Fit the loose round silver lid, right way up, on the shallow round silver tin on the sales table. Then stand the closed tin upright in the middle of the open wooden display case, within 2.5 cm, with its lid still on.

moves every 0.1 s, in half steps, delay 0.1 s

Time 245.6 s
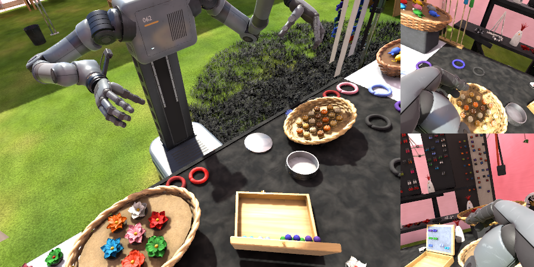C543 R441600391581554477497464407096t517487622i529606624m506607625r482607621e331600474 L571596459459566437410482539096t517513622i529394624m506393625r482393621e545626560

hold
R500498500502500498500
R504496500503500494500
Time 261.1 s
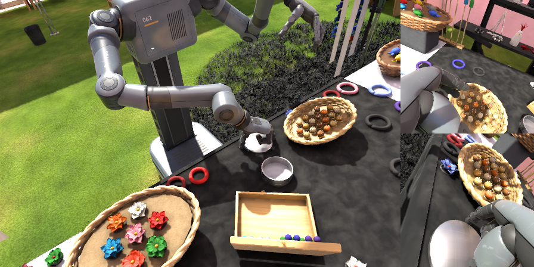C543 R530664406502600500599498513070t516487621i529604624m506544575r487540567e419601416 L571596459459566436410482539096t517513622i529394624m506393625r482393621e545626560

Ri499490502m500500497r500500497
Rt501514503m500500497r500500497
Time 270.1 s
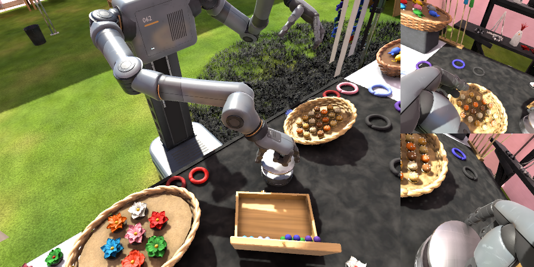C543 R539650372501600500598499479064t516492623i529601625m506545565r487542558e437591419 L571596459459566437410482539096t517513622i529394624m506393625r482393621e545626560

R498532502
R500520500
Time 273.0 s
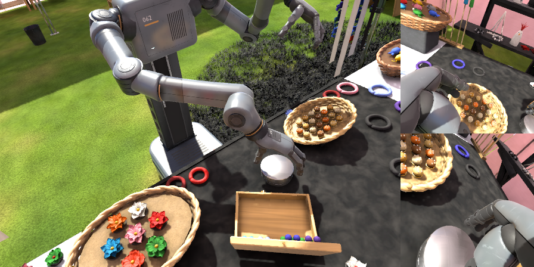C543 R539651373499600491598499481096t517487622i529602625m506607625r482607621e435591419 L571596459459566437410482539096t517513622i529394624m506393625r482393621e545626560

R502518516466492505500
R504522516466492505500
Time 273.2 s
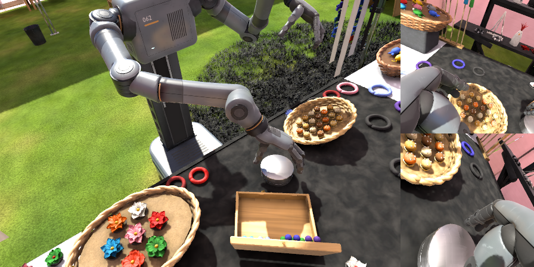C543 R539652374497597478599499484096t517487622i529602625m506607625r482607621e433592418 L571596459459566437410482539096t517513622i529394624m506393625r482393621e545626560

R503526514464490504500
R501528514464490504500
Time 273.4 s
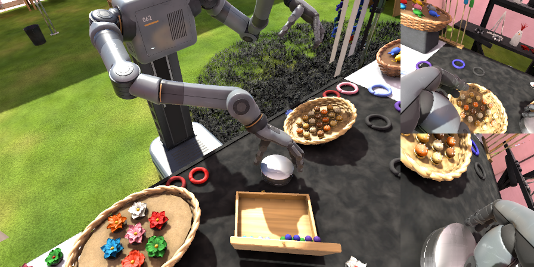C543 R539654375496594465599500487096t517487622i529602625m506607625r482607621e432594418 L571596459459566437410482539096t517513622i529394624m506393625r482393621e545626560

R499530514464492504500
R501532514466492503500
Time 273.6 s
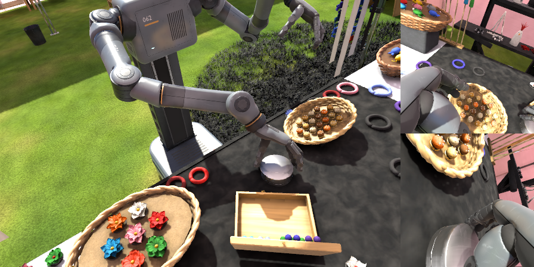C543 R539657376496588452600500491096t517487622i529602625m506607625r482607621e431597418 L571596459459566437410482539096t517513622i529394624m506393625r482393621e545626560

R501524510474492501500
R500510504
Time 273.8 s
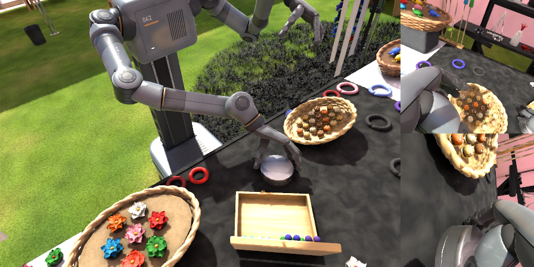C543 R539660377496581441600500494096t517487622i529602625m506607625r482607621e431600420 L571596459459566437410482539096t517513622i529394624m506393625r482393621e545626560

hold
hold
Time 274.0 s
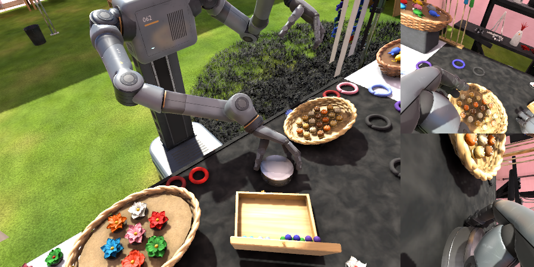C543 R540662378498578437600500496096t517487622i529602625m506607625r482607621e430602420 L571596459459566437410482539096t517513622i529394624m506393625r482393621e545626560

Rt500501500i500501500
Rt500506502i500496500m500494500r501494500
Rt500511502i499494500m500488500r501489500
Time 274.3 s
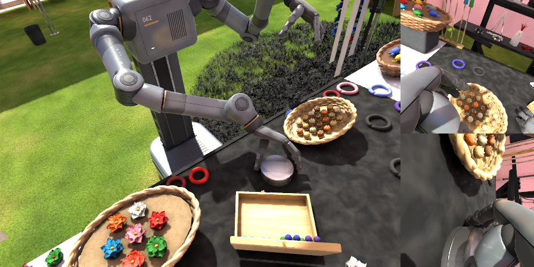C543 R540662378498578437600500496096t517487622i529602625m506607625r482607621e430602420 L571596459459566437410482539096t517513622i529394624m506393625r482393621e545626560

Ri500496500m500488500r501489500
Rt500505501i500496500m500495500r500500499
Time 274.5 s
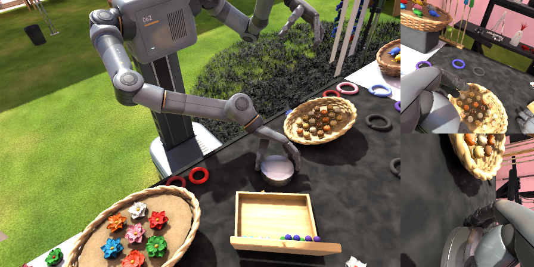C543 R540661378498578437600500496091t517492623i528598625m506601625r483601621e430602420 L571596459459566437410482539096t517513622i529394624m506393625r482393621e545626560

Rt499502500i501500500m500501500r500501500
Rt499506501i500498500m500500501r500499500
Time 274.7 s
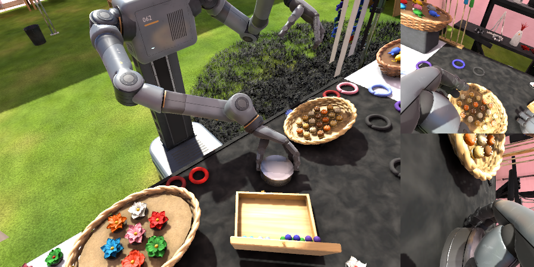C543 R540661378498578437600500496086t518494623i528597625m506597625r483599621e430602420 L571596459459566437410482539096t517513622i529394624m506393625r482393621e545626560

Rt499510502i500497501m500498500r500497501
Rt500511502i500496501m500495500
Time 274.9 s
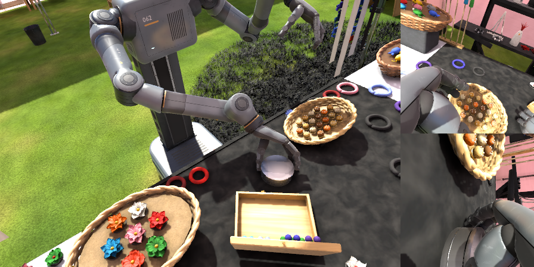C543 R540661378498578437600500496086t517495624i528596625m506599625r483601621e430602420 L571596459459566437410482539096t517513622i529394624m506393625r482393621e545626560

R500496500i500496501r500496501
R500492500m500494500r500496501
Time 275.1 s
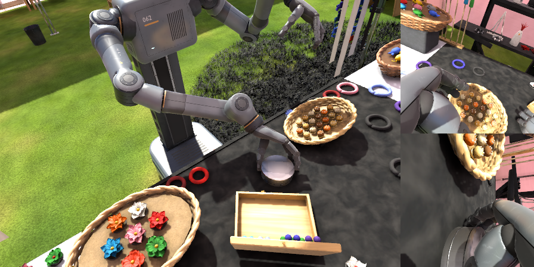C543 R540661378498578437600500496083t517497624i528595626m506599625r483601621e430602420 L571596459459566437410482539096t517513622i529394624m506393625r482393621e545626560

R500484500
R500480500
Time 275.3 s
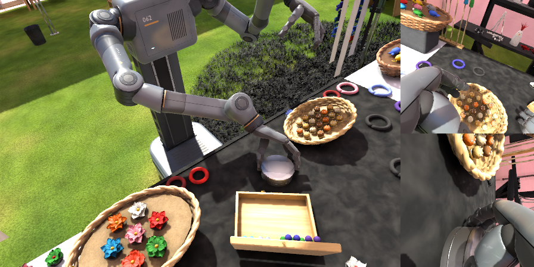C543 R540661378498578437600500496082t518497624i528594626m506598625r483601621e430601420 L571596459459566437410482539096t517513622i529394624m506393625r482393621e545626560

R500484500
R500492500
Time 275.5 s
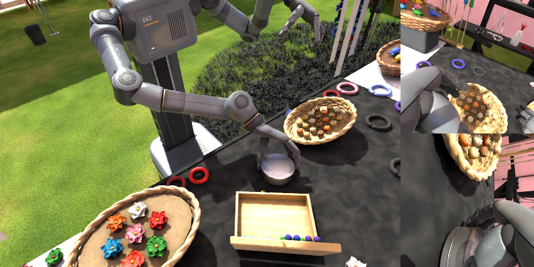C543 R540659378498578437600500496082t518497624i528594626m506598625r483601621e430601419 L571596459459566437410482539096t517513622i529394624m506393625r482393621e545626560

hold
hold
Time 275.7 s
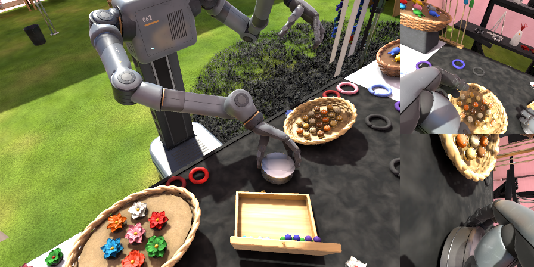C543 R540658378498578437600500496082t518497624i528594626m506598625r483601621e430600419 L571596459459566437410482539096t517513622i529394624m506393625r482393621e545626560

R500484502
R500466500e497478488
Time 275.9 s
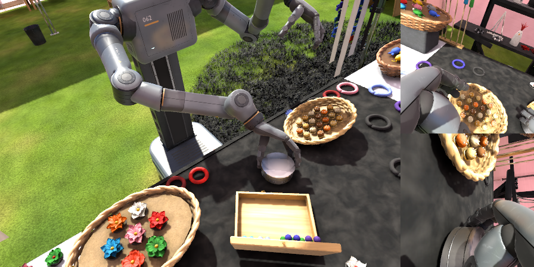C543 R540658377498578437600500496082t518497624i528594626m506598625r483601621e430600419 L571596459459566437410482539096t517513622i529394624m506393625r482393621e545626560

R497454492e494470484
R492452481
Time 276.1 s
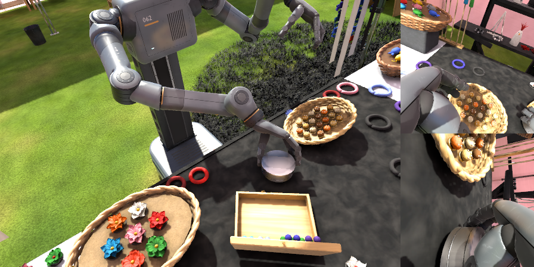C543 R540654378498578437600500496082t518497624i528594626m506598625r483601621e429598418 L571596459459566437410482539096t517513622i529394624m506393625r482393621e545626560

R485464455
R478480428
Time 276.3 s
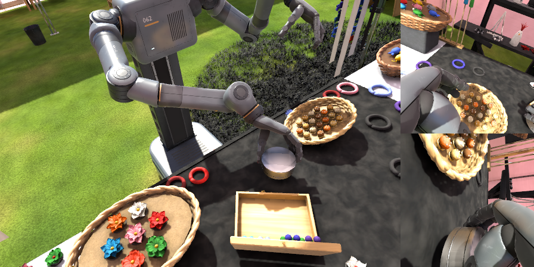C543 R539649376498578437600500496082t518497624i528594626m506598625r483601621e428595416 L571596459459566437410482539096t517513622i529394624m506393625r482393621e545626559

R475492412
R472500408
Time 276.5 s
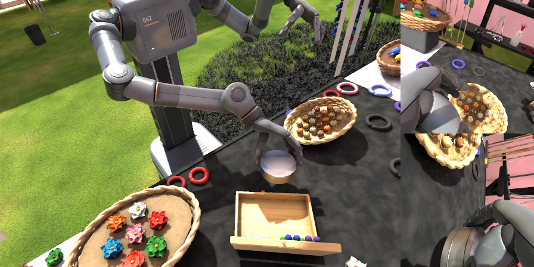C543 R537647368498578437600500496082t518497624i528594626m506598625r483601621e427593415 L571596459459566436410482539096t517513622i529394624m506393625r482393621e545626560

R473502412
R476502420
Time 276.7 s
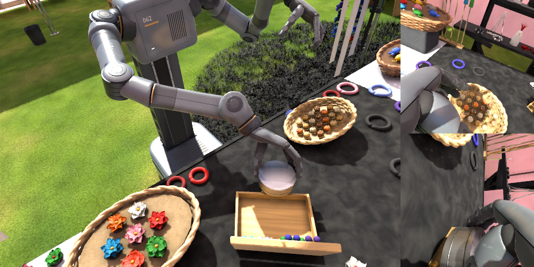C543 R534647358498578437600500496082t518497624i528594626m506598625r483601621e427592415 L571596459459566437410482539096t517513622i529394624m506393625r482393621e545626560

R479500432
R482500444
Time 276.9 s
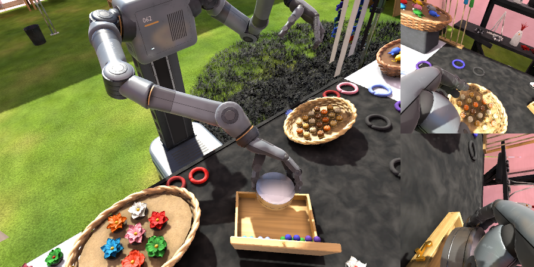C543 R531647348498578437600500496082t518497624i528594626m506598625r483601621e428591415 L571596459459566437410482539096t517513622i529394624m506393625r482393621e545626559

R488500457t498508501i500499500
R493500471
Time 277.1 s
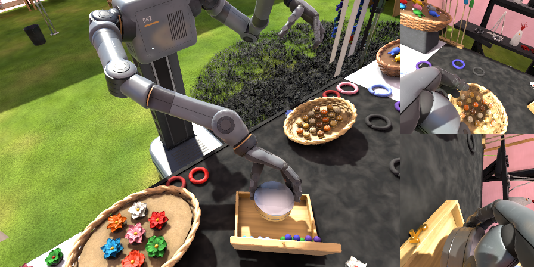C543 R529647342498578437600500496082t518497624i528594626m506598625r483601621e430590416 L571596459459566437410482539096t517513622i529394624m506393625r482393621e545626560

R494500484
hold
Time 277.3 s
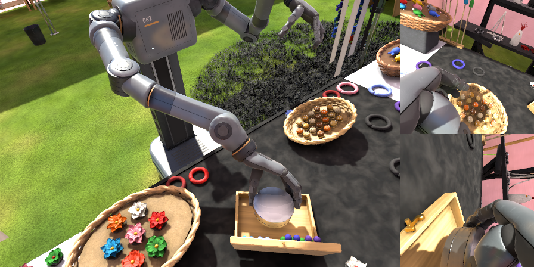C543 R528647338498578437600500496082t517497624i528594626m506598625r483601621e432590417 L571596459459566437410482539096t517513622i529394624m506393625r482393621e545626560

hold
hold
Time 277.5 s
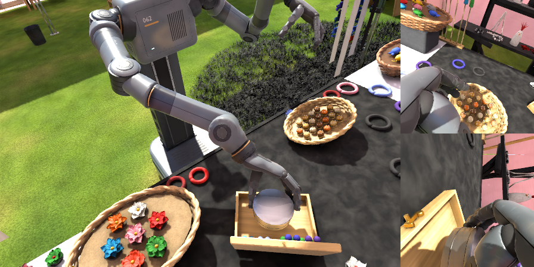C543 R527647338498578437600500496082t517497624i528594626m506598625r483601621e432590417 L571596459459566437410482539096t517513622i529394624m506393625r482393621e545626560

R500512502
R500524502t500509501
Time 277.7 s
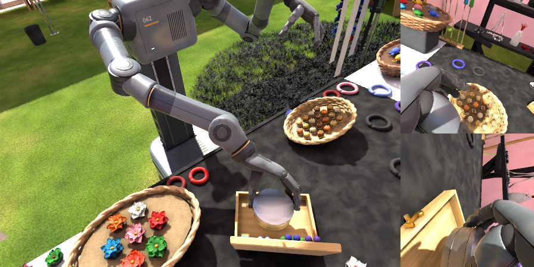C543 R527648338498578437600500496082t517497624i528594626m506598625r483601621e432590417 L571596459459566437410482539096t517513622i529394624m506393625r482393621e545626560

R500532504
R500534502
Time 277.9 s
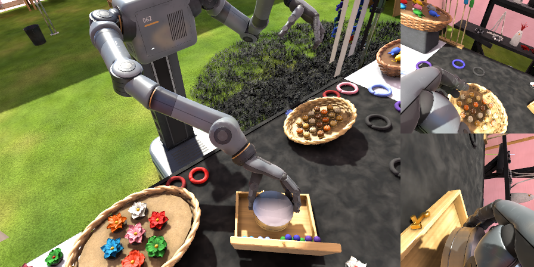C543 R527651338498578437600500496082t517497624i528594626m506598625r483601621e433591418 L571596459459566437410482539096t517513622i529394624m506393625r482393621e545626560

R500534504
R498530502
